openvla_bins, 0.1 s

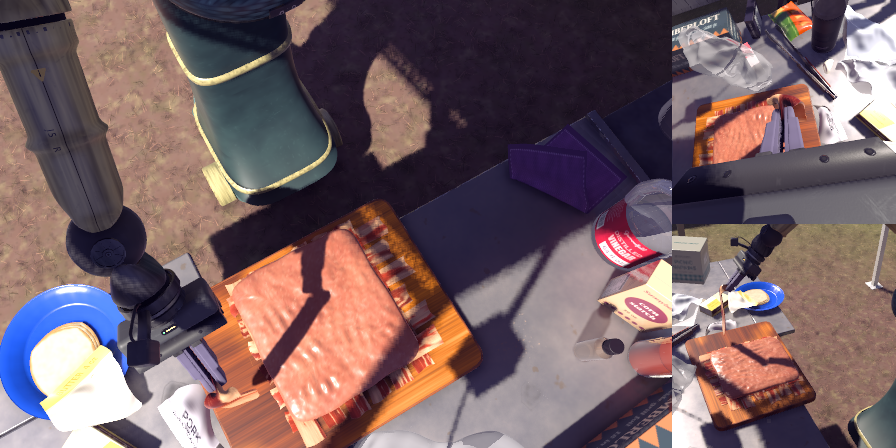R -153 190 656, 37 78 50, -86 50 -14, 4. Camera 939, 0 -30 -95

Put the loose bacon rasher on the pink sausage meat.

144 129 126 128 129 129 4
